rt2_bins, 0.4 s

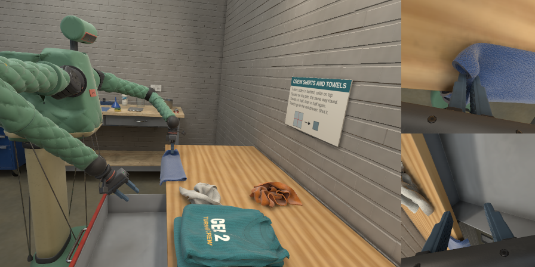R 413 -465 846, 66 17 -73, -74 0 -67, 50. L 612 160 835, 0 -18 -98, 0 -98 18, 8. Base. Camera 542 -1461 1387, 16 96 -24, 99 -14 7

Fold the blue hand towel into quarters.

0 128 128 128 128 128 128 140 128 125 149 105 126 128 245 128 128 128
